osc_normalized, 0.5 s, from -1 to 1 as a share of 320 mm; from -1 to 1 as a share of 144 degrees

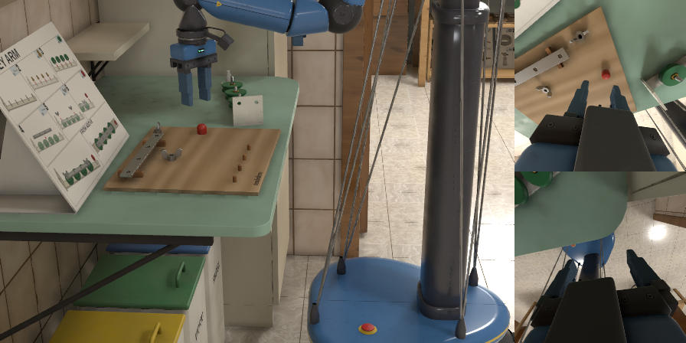R 272 -177 130, 0 0 -100, -4 -100 0, 94. L 479 282 97, 0 -1 -100, -62 -78 1, 42. Base. Camera 176 1997 597, 9 -93 -36, -100 -9 -2

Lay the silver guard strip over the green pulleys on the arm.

[0.000, 0.000, 0.000, 0.000, 0.000, 0.000, -1.00, 0.211, 0.392, -0.023, -0.001, 0.001, -0.302, 0.11, 0.000, 0.000, 0.000]
